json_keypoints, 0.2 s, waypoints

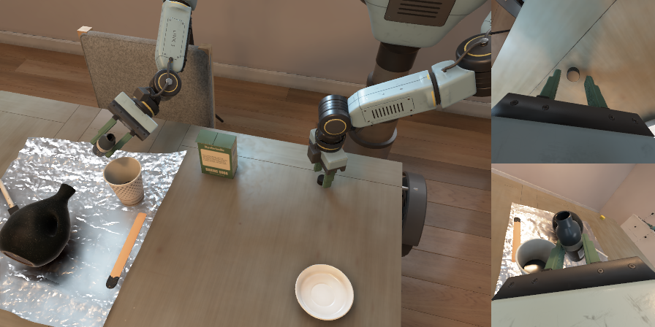R 538 -642 167, 87 -42 -25, -18 -75 64, 32. L 383 -142 29, -1 1 -100, 85 52 0, 46. Camera 1051 -162 824, -63 -17 -76, -26 97 -1
{"right": {"points": [433.8, -591.4, 197.2, 543.0, -622.2, 150.2, 533.9, -661.3, 183.6]}, "left": {"points": [384.5, -143.9, 149.0, 411.1, -125.1, 28.9, 355.0, -159.5, 29.1]}}

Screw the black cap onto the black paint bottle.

{"right": {"points": [429.2, -549.5, 206.7, 539.8, -574.4, 161.4, 531.6, -612.4, 185.0]}, "left": {"points": [383.1, -143.0, 138.0, 408.0, -126.9, 18.1, 357.9, -157.5, 17.9]}}
